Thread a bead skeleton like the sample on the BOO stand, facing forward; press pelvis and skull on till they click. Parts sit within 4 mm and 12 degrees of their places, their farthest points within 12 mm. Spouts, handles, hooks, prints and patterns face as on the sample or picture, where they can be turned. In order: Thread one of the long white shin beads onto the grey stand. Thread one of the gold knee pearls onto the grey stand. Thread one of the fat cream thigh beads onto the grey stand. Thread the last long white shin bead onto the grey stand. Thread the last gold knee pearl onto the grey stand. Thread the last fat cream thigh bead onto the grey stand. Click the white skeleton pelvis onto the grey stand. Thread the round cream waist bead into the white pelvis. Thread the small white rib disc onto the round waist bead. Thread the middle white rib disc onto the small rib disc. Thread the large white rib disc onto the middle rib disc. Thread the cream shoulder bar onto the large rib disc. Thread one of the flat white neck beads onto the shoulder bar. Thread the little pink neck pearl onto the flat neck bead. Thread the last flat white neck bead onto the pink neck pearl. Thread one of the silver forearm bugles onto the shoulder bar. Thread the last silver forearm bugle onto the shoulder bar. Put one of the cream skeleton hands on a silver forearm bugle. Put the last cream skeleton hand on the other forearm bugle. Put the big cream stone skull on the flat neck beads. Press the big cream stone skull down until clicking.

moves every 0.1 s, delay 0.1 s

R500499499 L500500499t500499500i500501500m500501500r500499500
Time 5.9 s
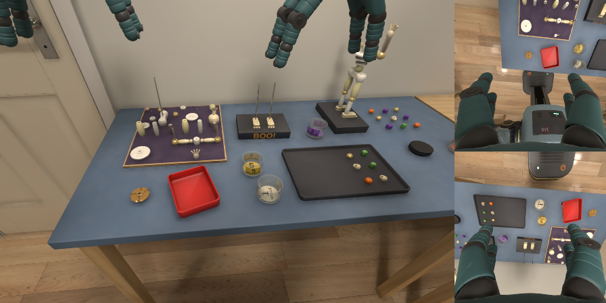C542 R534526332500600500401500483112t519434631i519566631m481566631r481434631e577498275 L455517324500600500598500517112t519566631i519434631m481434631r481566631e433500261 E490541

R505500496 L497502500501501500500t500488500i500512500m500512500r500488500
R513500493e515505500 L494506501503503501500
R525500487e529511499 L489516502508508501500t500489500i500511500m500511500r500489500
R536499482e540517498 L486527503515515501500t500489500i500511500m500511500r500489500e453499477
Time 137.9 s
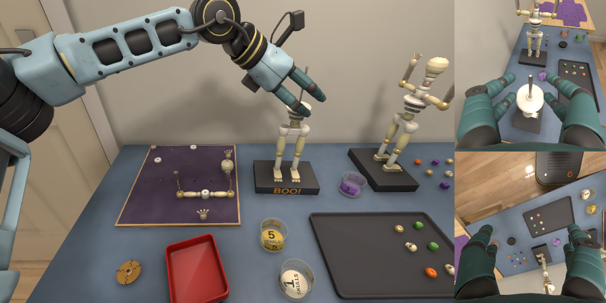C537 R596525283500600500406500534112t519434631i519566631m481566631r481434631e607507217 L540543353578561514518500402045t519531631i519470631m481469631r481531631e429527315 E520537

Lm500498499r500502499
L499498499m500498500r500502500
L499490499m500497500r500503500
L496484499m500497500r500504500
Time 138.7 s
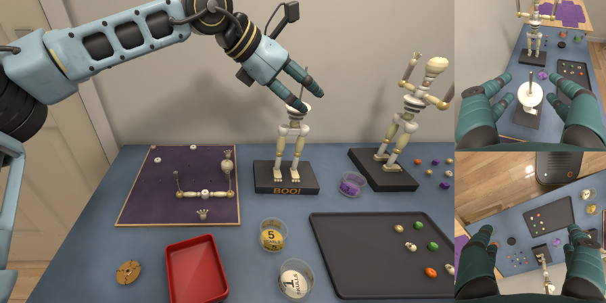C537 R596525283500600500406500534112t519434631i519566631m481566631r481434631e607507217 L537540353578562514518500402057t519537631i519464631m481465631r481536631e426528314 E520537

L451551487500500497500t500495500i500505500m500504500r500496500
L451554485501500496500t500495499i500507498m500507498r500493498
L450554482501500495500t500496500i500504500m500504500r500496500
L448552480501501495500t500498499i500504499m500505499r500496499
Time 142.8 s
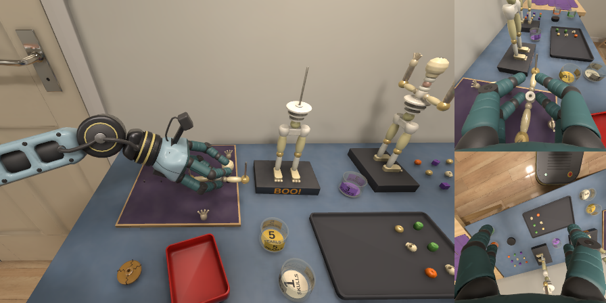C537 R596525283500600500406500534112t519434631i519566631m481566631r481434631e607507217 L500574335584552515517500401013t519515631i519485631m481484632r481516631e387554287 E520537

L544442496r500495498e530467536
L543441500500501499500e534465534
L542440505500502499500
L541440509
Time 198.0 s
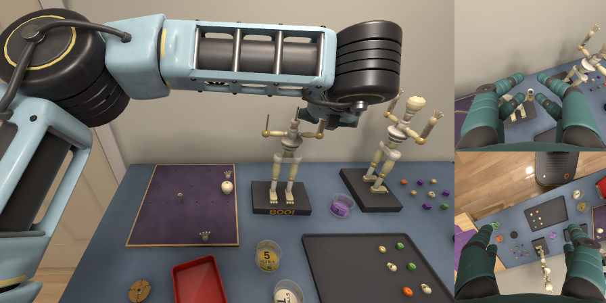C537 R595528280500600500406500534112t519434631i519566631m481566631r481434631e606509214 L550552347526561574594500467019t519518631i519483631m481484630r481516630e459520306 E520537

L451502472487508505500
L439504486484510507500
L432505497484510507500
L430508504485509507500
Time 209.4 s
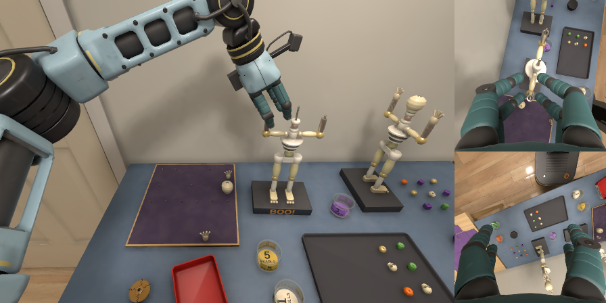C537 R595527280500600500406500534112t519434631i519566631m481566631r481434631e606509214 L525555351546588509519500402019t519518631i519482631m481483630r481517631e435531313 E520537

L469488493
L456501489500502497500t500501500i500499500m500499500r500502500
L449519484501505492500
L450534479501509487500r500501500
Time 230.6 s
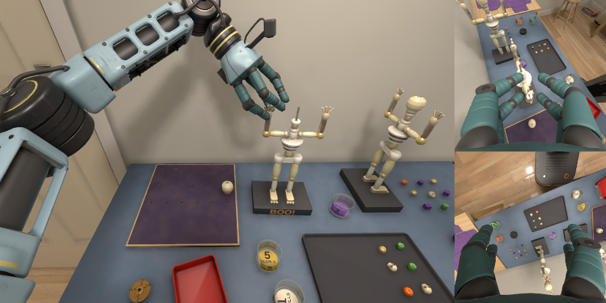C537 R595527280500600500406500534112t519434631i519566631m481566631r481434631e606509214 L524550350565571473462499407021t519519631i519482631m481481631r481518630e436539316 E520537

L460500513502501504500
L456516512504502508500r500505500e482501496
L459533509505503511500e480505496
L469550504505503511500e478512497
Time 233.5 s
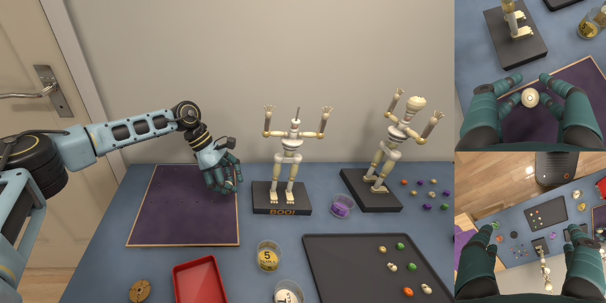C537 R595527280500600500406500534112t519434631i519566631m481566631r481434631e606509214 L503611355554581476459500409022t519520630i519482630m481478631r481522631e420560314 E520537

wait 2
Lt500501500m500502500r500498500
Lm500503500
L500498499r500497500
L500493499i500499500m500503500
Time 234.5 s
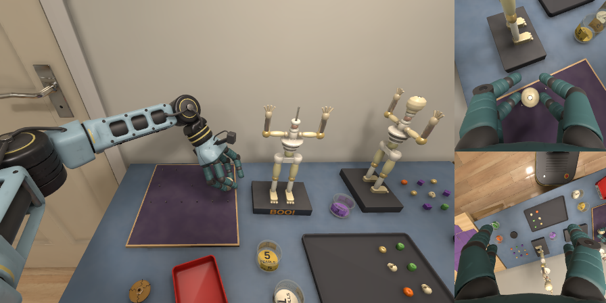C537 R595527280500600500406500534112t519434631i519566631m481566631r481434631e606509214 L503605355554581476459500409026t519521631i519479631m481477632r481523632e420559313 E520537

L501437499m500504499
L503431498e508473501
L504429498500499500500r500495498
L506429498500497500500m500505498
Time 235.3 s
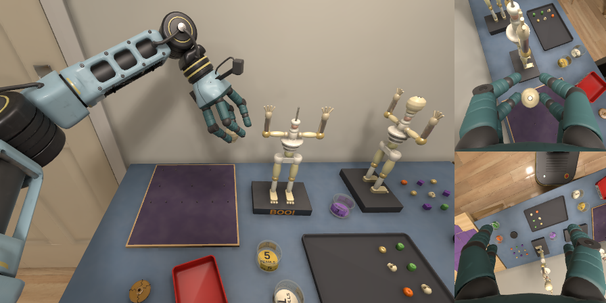C537 R595528280500600500406500534112t519434631i519566631m481566631r481434631e606509214 L507564354555581480465500406026t519521631i519479631m481478631r481522631e424544314 E520537

L519437496500474500500e511467492
L522447497500467500500m500506499r500494499e507469490
L523457497500463499500e505472490
L522470497500460499500
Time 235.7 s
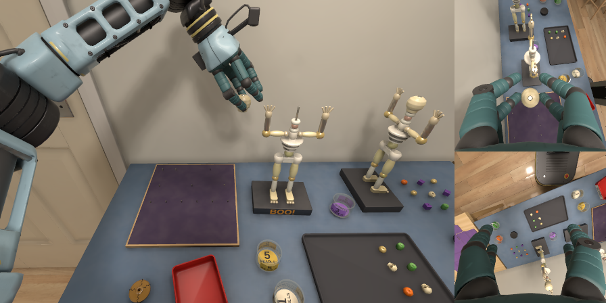C537 R595527280500600500406500534112t519434631i519566631m481566631r481434631e606509214 L513544354558582496494500400026t519521631i519479631m481478631r481522631e428533312 E520537

L521479497501459499500
L520487497501458499500
L520491498501458499500r500493498
L520495497501458499500
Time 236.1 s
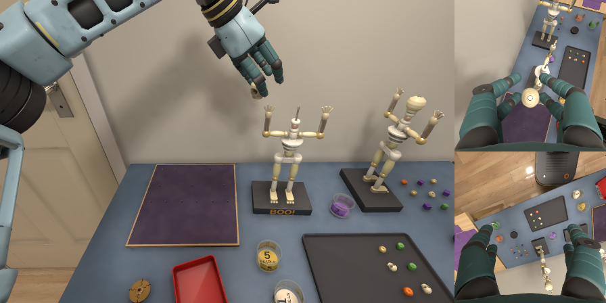C537 R595527280500600500406500534112t519434631i519566631m481566631r481434631e606509214 L520538354554581522538500407026t519521631i519479631m481478631r481522631e429526309 E520537

L519497497501458499500
L519498497501458499500m500507498e530473487
L519498497500458499500e537473486
L520498496500458499500r500493498
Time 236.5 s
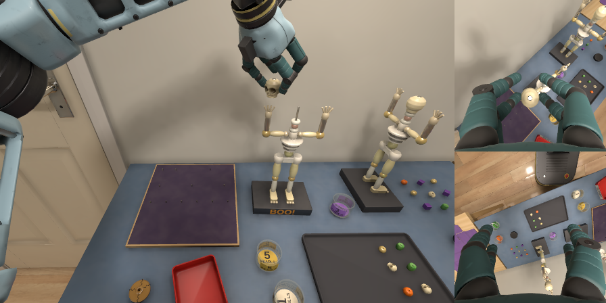C537 R595527280500600500406500534112t519434631i519566631m481566631r481434631e606509214 L526537354538581544575501434026t519521631i519479631m481478631r481522631e435518305 E520537

L521498496501458499500
L522500495501461500500
L523501495501466500500
L520505496501475500500r500492498
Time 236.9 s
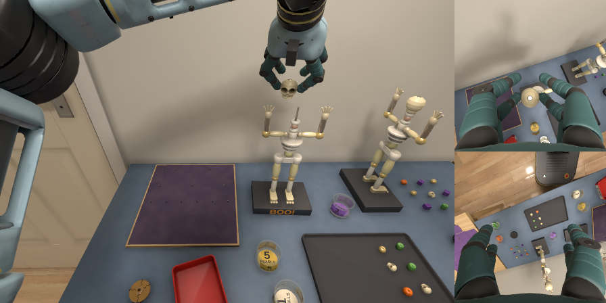C537 R595528280500600500406500534112t519434631i519566631m481566631r481434631e606509214 L532537354516581556596500473026t519521631i519479631m481478631r481522631e450511301 E520537

L516509496501484500500m500508498
hold
L503505498
hold
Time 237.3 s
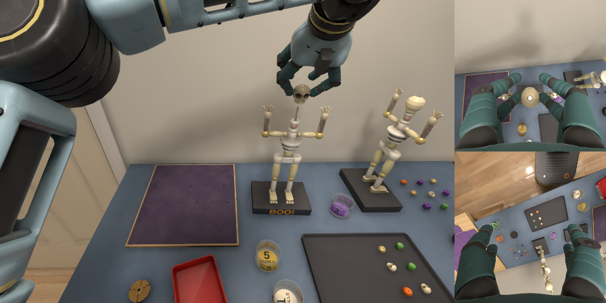C537 R595528280500600500406500534112t519434631i519566631m481566631r481434631e606509214 L537539353505581559600501490026t519521631i519479631m481478631r481522631e462511298 E520537

hold
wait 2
L498501500
L497502500r500491498
L497504500m500509497
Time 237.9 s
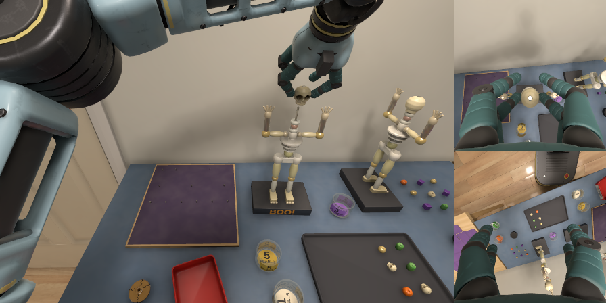C537 R595528280500600500406500534112t519434631i519566631m481566631r481434631e606509214 L537540353505581559600501491026t519521631i519479631m481478631r481522631e463511298 E520537

L498505499
L498506499
L499507499
L498506499r500491497
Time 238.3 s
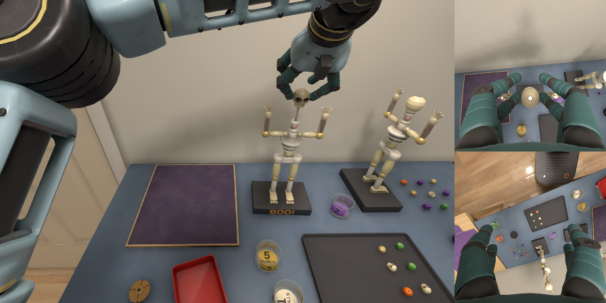C537 R595528280500600500406500534112t519434631i519566631m481566631r481434631e606509214 L537541353505581559600501491026t519521631i519479631m481479631r481522631e462511299 E520537

L499504499
Lm500509498
Lr500491497
hold
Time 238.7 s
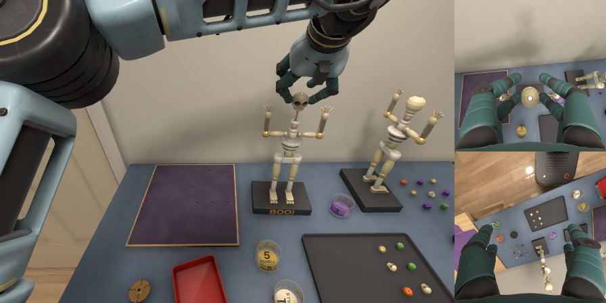C537 R595528280500600500406500534112t519434631i519566631m481566631r481434631e606509214 L537543353505581559600501491026t519521631i519479631m481478631r481522631e462511299 E520537

Lr500491497
L498500499
L498505500
L498512500500499499500
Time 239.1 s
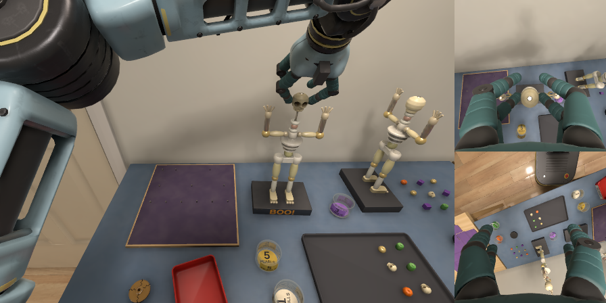C537 R595528280500600500406500534112t519434631i519566631m481566631r481434631e606509214 L537543353505581559600501491026t519521631i519479631m481478631r481521631e462511299 E520537

L499515500m500510497r500491498
L499515499
L499511499500500500500m500511497
hold
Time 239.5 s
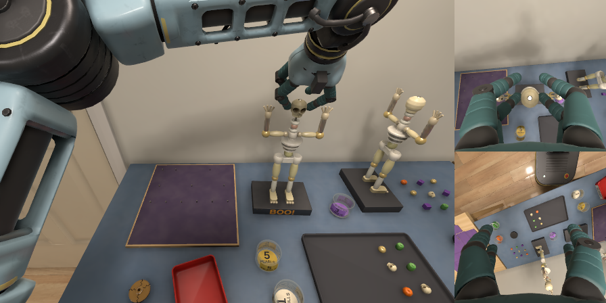C537 R595528280500600500406500534112t519434631i519566631m481566631r481434631e606509214 L537547353505581559600500492026t519521631i519479631m481478631r481521631e461512300 E520537

hold
hold
hold
Lt500506500i500494500m500504498r500497498
Lm500503498r500498498
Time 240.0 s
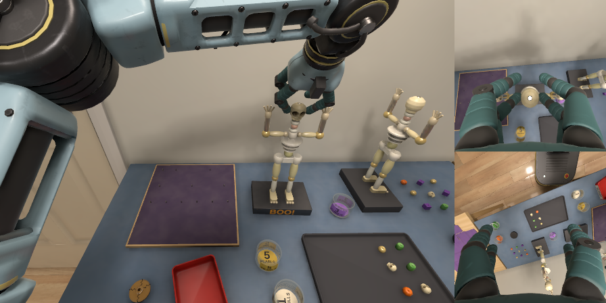C537 R595528280500600500406500534112t519434631i519566631m481566631r481434631e606509214 L537549353505581559600500491026t519521631i519479631m481478631r481521631e461513300 E520537

Lm500502498r500499498
L499499499m500502499r500500499
Lm500501499r500501500
L499497499m500501500r500502500
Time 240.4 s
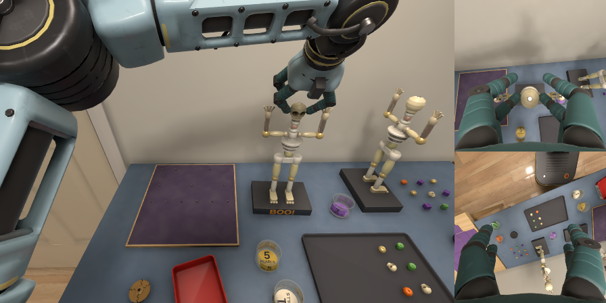C537 R595528280500600500406500534112t519434631i519566631m481566631r481434631e606509214 L537549353505581559600501491038t519527631i519473631m481477630r481523630e461513300 E520537

L498494499499500499500m500499500
L498490500497500499500r500503501
L498486501495500500500m500498500r500503501
L499485501493500501500m500497501r500503501
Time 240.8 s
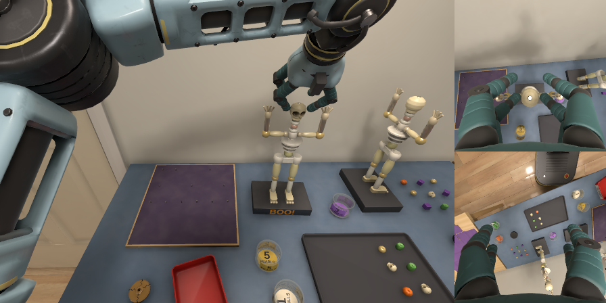C537 R595528280500600500406500534112t519434631i519566631m481566631r481434631e606509214 L537547353505581558600500491038t519527631i519473631m481476630r481524630e461512300 E520537

L499486502491500501500m500497501
L499488501490500501500t500495500i500505500m500503501r500496500
L499491501489500501500
L499494501490500501500t500495500i500505500m500505500r500495500
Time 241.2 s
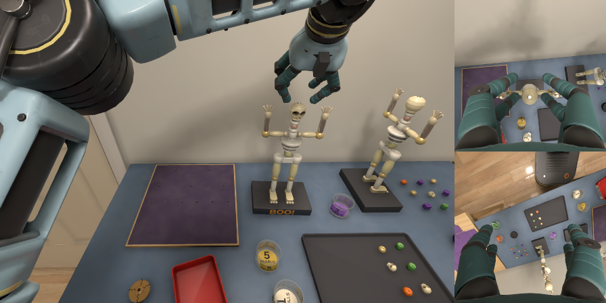C537 R595528280500600500406500534112t519434631i519566631m481566631r481434631e606509214 L537543354504587549600500491034t519525631i519475631m481475631r481525631e464513300 E520537

L499497501492500500500t500495500i500505500m500505500r500496500
L499499500494500500500t500495500i500505500m500505500r500496500
Lt500495500i500505500m500505500r500496500
L498501499t500495500i500505500m500505500r500496500
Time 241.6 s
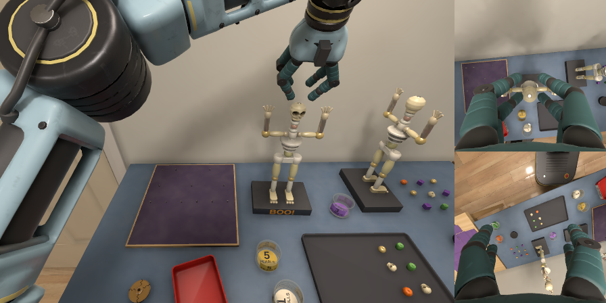C537 R595528280500600500406500534112t519434631i519566631m481566631r481434631e606509214 L537542354504591541600500491022t519519631i519480631m481481631r481520631e469515300 E520537

L498502499t500495500i500505500m500505500r500496500
L498502499t500495500i500505500m500505500r500496500
Lt500495500i500505500m500505500r500499500
Lt500495500i500505500m500505500r500502500
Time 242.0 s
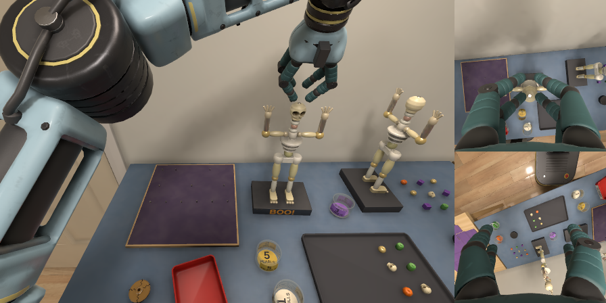C537 R595528280500600500406500534112t519434631i519566631m481566631r481434631e606509214 L537543354504592540600500491012t519513631i519485631m481486631r481516631e469516300 E520537

Lt500495500i500505500m500505500r500502500
Lt500495500i500505500m500505500
Lt500495500i500505500m500505500
Li500505500m500504500
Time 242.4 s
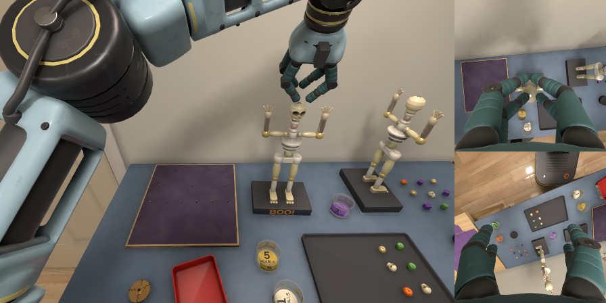C537 R595528280500600500406500534112t519434631i519566631m481566631r481434631e606509214 L537543354503592540600500491000t519507631i519491631m481492631r481517631e469516300 E520537

Lt500497499i500504498m500504498r500496499
L499500500t500496498i500506497m500505498r500493499
L499503500
L499506500r500496499
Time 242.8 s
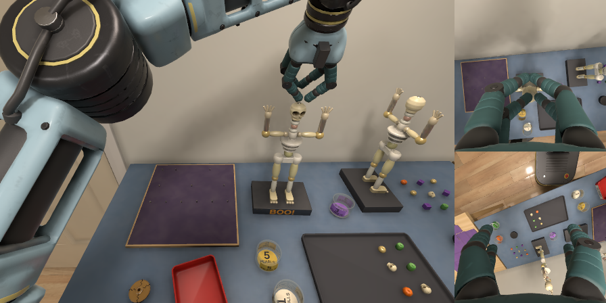C537 R595528280500600500406500534112t519434631i519566631m481566631r481434631e606509214 L537543354504592540600500491000t519505631i519493631m481497630r481513630e469516300 E520537

L498508500
L499510500
L500511500
L501512500i500505498
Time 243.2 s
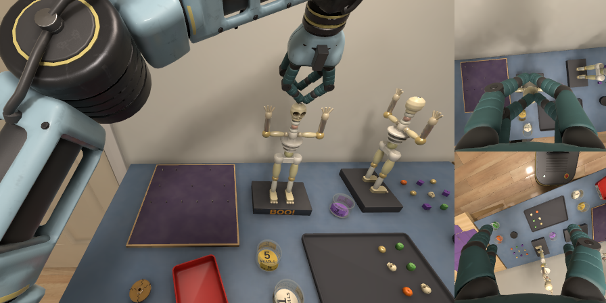C537 R595527280500600500406500534112t519434631i519566631m481566631r481434631e606509214 L537544354504591540600500492000t519505631i519493631m481500628r481513630e469516301 E520537

L502512500
L502512499t500497499
L503512499
L503513499t500498499
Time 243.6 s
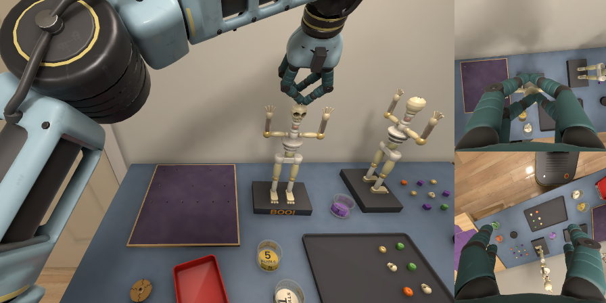C537 R595528281500600500406500534112t519434631i519566631m481566631r481434631e607509215 L537544355504591540600499492000t519505631i519493631m481502626r481514630e469516301 E520537

Li500504498
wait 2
L504497498
L504481495501500502500t500508501i500494501m500487506r500504501
L503465486503500501500t500526502i500476502m500469507r500518502
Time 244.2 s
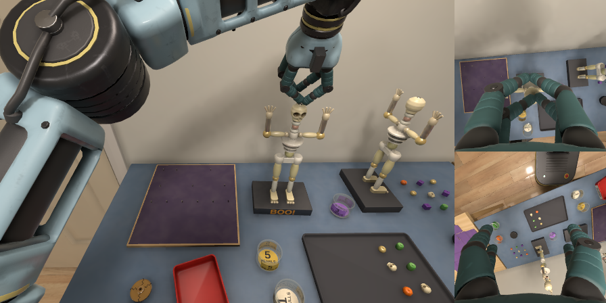C537 R595528281500600500406500534112t519434631i519566631m481566631r481434631e607509215 L536545355504592540600499492000t519505631i519492631m481502626r481514630e469516302 E520537

L499453474506500500500t500537500i500465500m500460503r500528501
L496455458512500499500t500530499i500469499m500466500r500525500
L494465446517500499500i500481498
L494477440521500498500i500492499r500507499
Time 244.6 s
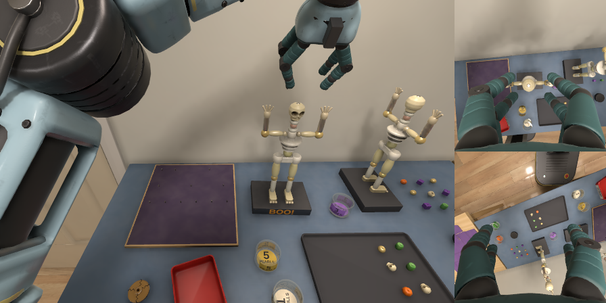C537 R594527280500600500406500534112t519434631i519566631m481566631r481434631e606509214 L537533348503590544600501491058t519538632i519464632m481466632r481536632e468511296 E520537

L494486438522500498500
L495493439521500498500m500499500
L495497443518500498500t500499500i500501500e483479474
L495503455513500499500
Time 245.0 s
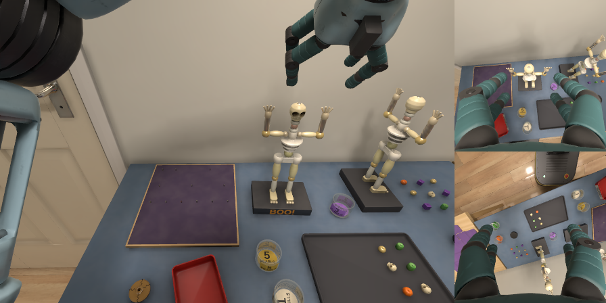C537 R595527280500600500406500534112t519434631i519566631m481566631r481434631e606509214 L536526330505576564600501492071t519544631i519457631m481457631r481543631e459502289 E520537

L496508467
L497509481503500500500
hold
hold
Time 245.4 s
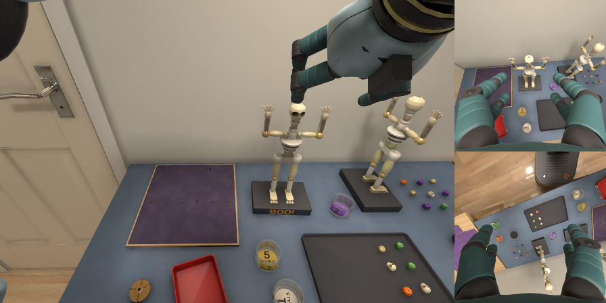C537 R595527281500600500406500534112t519434631i519566631m481566631r481434631e606509215 L535527319506568573600501492070t519543631i519457631m481457631r481543631e456498284 E520537

hold
hold
hold
hold
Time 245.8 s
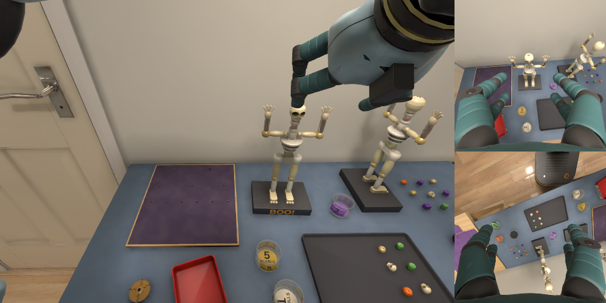C537 R595528281500600500406500534112t519434631i519566631m481566631r481434631e606509214 L535528317506568573600501492070t519543631i519457631m481457631r481543631e456498283 E520537

hold
hold
hold
hold
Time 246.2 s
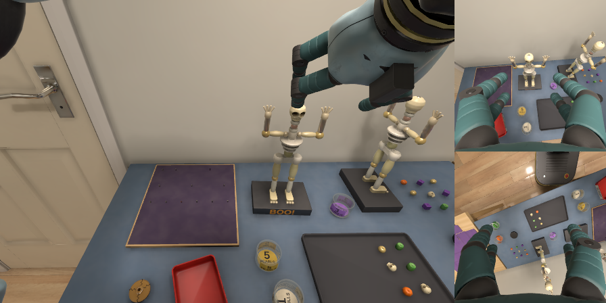C537 R595528281500600500406500534112t519434631i519566631m481566631r481434631e606509214 L535528317506568573600501492070t519543631i519457631m481457631r481543631e456498284 E520537

done
